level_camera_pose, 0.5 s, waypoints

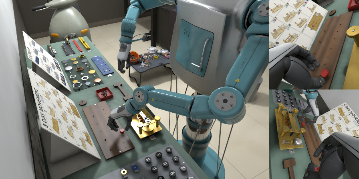R -70 561 934, 1 100 0, -39 0 -92, 10, tips 18 30 106, 17 65 108, 6 44 74. L -83 665 640, 0 100 0, 99 0 -13, 28, tips 15 -25 124, 24 -68 125, 6 -69 125. Base. Camera 717, -2 59 81, 100 4 0
R482640484501600500461500408010t500500500i500500500m500500500 L479666410500600500599500487028t500500500i500500500m500500500 B500500500

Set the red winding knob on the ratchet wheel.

L480671412500600500599500487029t500501500i500501500m500501500
